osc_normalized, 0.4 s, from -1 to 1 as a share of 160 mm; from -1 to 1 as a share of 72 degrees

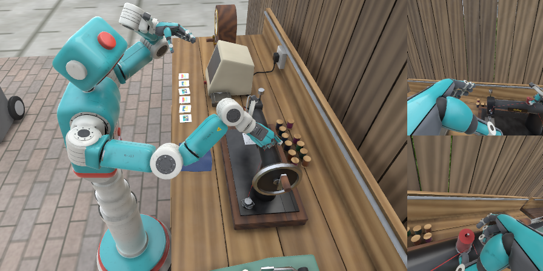R 547 -133 241, 42 39 -82, 68 -73 0, 28, tips 10 5 72, 10 57 73, 4 28 49, -7 27 44, -14 26 39. L 318 96 419, 51 -63 -58, -84 -52 -16, 63, tips 10 8 81, 14 -69 82, 3 -70 83, -8 -70 80, -19 -69 68. Camera 324 -684 820, 5 71 -71, 100 -7 -1

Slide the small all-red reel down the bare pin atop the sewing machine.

[-0.261, 0.042, 0.108, 0.045, -0.050, -0.001, -0.46, 0.004, -0.075, 0.047, -0.006, 0.082, 0.043, 0.000, 0.000, 0.000, 0.000, 0.000, 0.000, 0.000, 0.000, 0.000, 0.000, 0.000, 0.000, 0.000, 0.000, 0.000, -1.00, 0.000, 0.000, 0.000, 0.000, 0.000, 0.000, 0.000, 0.000, 0.000, 0.000, 0.000, 0.000, 0.000, 0.000, 0.000]
